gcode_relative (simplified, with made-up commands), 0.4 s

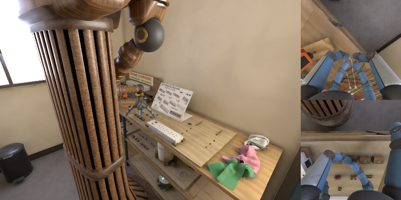R 459 182 31, 0 0 -100, 84 54 0, 2, tips 0 -11 163, 138 0 164, 0 10 163, -138 0 164. L 495 653 129, 0 0 -100, -98 18 0, 24, tips 0 22 179, 21 0 179, 0 -21 179, -22 0 179. Camera -393 -626 677, 72 58 -37, 63 -78 0

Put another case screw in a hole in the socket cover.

T1 G91 G1 X0.1 Y0.0 Z8.5 A0.0 B0.0 C0.0 S0.0
T1 M100 (index) -9.5 0.0 6.2
T1 M100 (ring) 6.5 0.0 3.8
T2 G91 G1 X0.0 Y0.0 Z0.0 A0.0 B0.0 C0.0 S23.7
